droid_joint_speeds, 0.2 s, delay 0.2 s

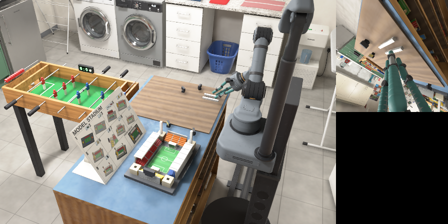R joints 87 -5 38 139 79 52 -99, 309 -399 60, 70 2 -71, -71 -1 -71, 25. Torso joints 756. Base. Camera -65 1269 1173, 31 -74 -60, -92 -39 1

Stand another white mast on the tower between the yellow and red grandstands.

[-0.01, 0.02, 0.11, -0.04, 0.06, 0.01, -0.10, 0.81, 0.000, 0.000, 0.000, 0.00]
